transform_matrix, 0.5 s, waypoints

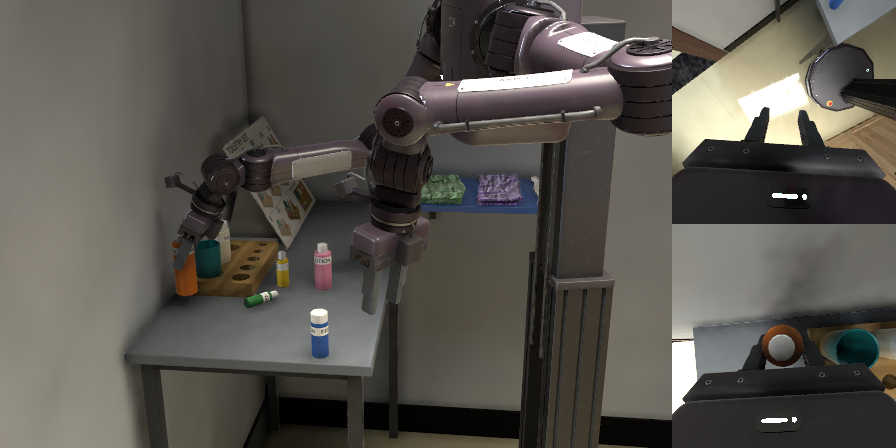R 655 -172 107, 44 -10 -89, -23 -97 0, 43. L 307 360 233, 11 -13 -98, -76 -65 0, 41. Base. Camera 440 1358 688, -7 -94 -32, -100 8 -2
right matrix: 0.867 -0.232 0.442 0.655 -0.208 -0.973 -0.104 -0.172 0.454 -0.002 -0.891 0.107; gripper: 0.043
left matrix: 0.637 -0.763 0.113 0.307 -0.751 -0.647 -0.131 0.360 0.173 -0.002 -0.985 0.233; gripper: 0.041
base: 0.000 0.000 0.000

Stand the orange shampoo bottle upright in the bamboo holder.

right matrix: 0.866 -0.233 0.442 0.603 -0.208 -0.973 -0.104 -0.166 0.454 -0.002 -0.891 0.149; gripper: 0.037
left matrix: 0.637 -0.763 0.114 0.306 -0.751 -0.647 -0.131 0.360 0.174 -0.002 -0.985 0.233
